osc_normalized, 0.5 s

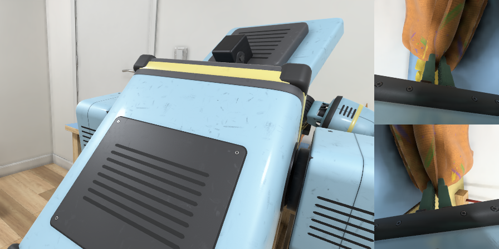R 612 -137 845, 77 4 -64, 64 -1 77, 8. L 617 -10 847, 76 -6 -64, -65 1 -76, 8. Base. Camera -307 -187 1058, 85 48 -23, 51 -86 9

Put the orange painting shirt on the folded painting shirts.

[-0.042, -0.002, -0.003, 0.000, 0.000, 0.000, 0.88, -0.044, -0.002, -0.002, 0.000, 0.000, 0.000, 0.88, 0.000, 0.000, 0.000]
